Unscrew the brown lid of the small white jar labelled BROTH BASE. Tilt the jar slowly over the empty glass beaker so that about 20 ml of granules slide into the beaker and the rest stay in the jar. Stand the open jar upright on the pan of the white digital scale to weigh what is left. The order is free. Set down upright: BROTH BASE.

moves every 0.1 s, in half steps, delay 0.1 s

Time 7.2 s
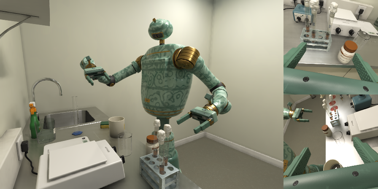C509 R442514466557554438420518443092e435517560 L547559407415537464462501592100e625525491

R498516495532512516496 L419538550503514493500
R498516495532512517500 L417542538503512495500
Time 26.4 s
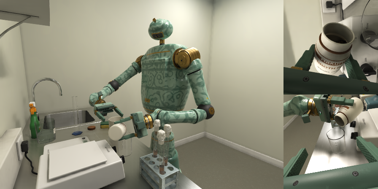C509 R462562448566533432428500430109e442527553 L473563406407517467525595480061e591553453

hold
hold
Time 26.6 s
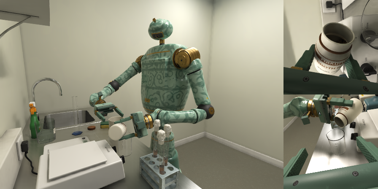C509 R462562448566533432428500430109e443528553 L473563406407517467525595480061e591553453

hold
hold
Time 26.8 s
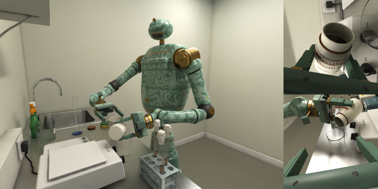C509 R462562448566533432428500430109e443528553 L473563406407517467525595480061e591553453

L502498501
L504498502
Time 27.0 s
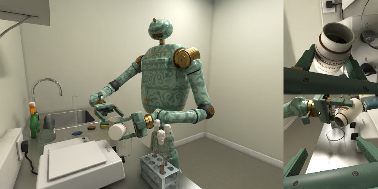C509 R462562448566533432428500430109e443528553 L473563406407517467525595480061e591553453

hold
hold
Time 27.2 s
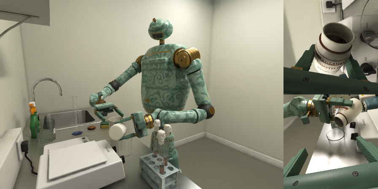C509 R462562448566533432428500430109e443528553 L474563406407517467525595480061e591553453

hold
hold
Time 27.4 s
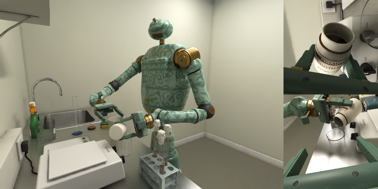C509 R462562448566533432428500430109e443528553 L474563406407517467525595480061e591553453

hold
L503498504493500501500
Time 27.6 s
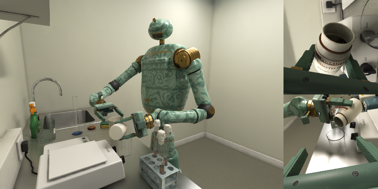C509 R462562448566533432428500430109e443528553 L474563406407517467525595480061e591553453

L505496509486500502500
L506494512483500503500
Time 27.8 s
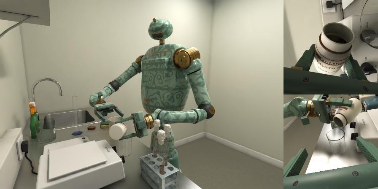C509 R462562448566533432428500430109e443528553 L474562406407516466524594477061e591553453

L506494512483500503500e504502520
L506494512483500503500e503502517
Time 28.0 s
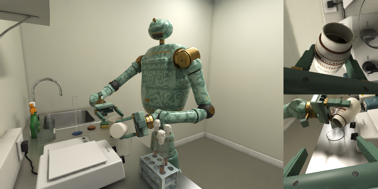C509 R462562448566533432428500430109e443528553 L474562407407513465524593471061e592553455

L505494509481500502500e505500513
L503494508481500502500e503500508
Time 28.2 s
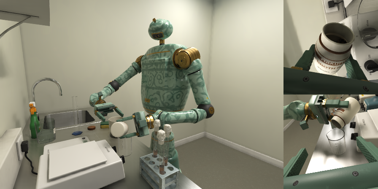C509 R462562448566533432428500430109e443528553 L475561408407510464523591465061e592553457

L503494508483500503500
L501494507483500503500
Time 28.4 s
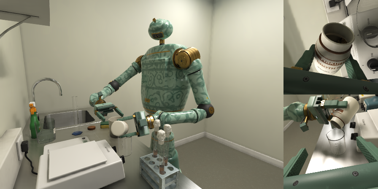C509 R462562448566533432428500430109e443528553 L475561409407507464522588459061e593553458

L502492505486500502500
L501494503492500503500
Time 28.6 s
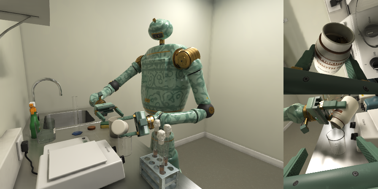C509 R462562448566533432428500430109e443528553 L475560410407504463521586454061e593553458

hold
hold
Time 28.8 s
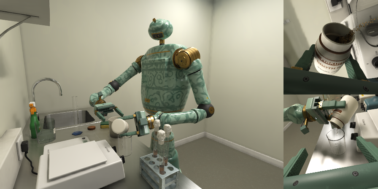C509 R462562448566533432428500430109e443528553 L475560410407502463521585452061e593553458

hold
hold
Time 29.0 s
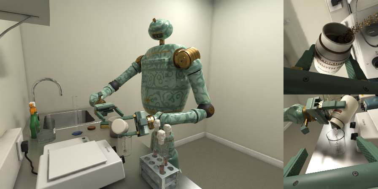C509 R462562448566533432428500430109e443528553 L475560410407502463521585452061e593553458

hold
L502500501498500499500
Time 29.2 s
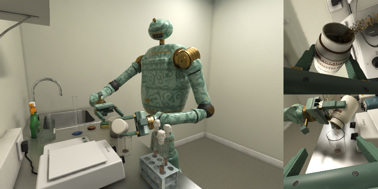C509 R462562448566533432428500430109e443528553 L475560410407502463521585452061e593553458

hold
hold
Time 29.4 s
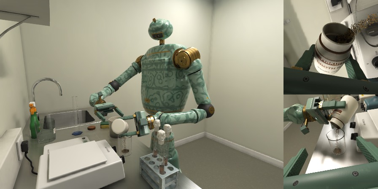C509 R462562448566533432428500430109e443528553 L475560410407502463521585451061e593553458

hold
hold
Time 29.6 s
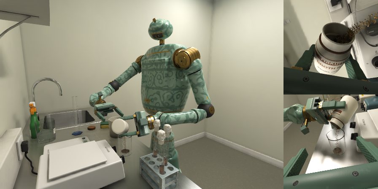C509 R462562448566533432428500430109e443528553 L475560410407502463521585451061e593553458

hold
hold
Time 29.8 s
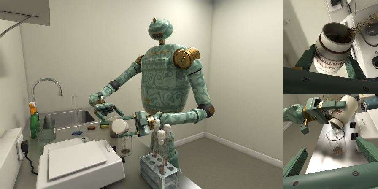C509 R462562448566533432428500430109e443528553 L475560410407502463521585451061e593553458

hold
hold
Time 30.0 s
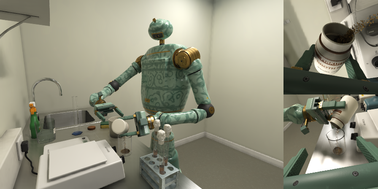C509 R462562448566533432428500430109e443528553 L475560410407502463521585451061e593553458

hold
hold
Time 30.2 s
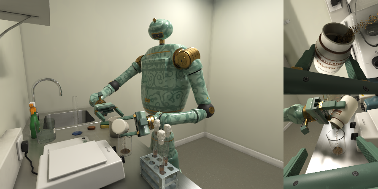C509 R462562448566533432428500430109e443528553 L475560410407502463521585451061e593553458

hold
hold
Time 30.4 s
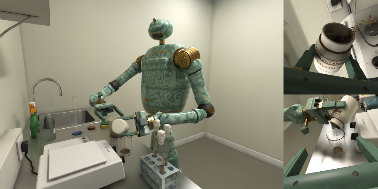C509 R462562448566533432428500430109e443528553 L475560410407502463521585451061e593553458

hold
hold
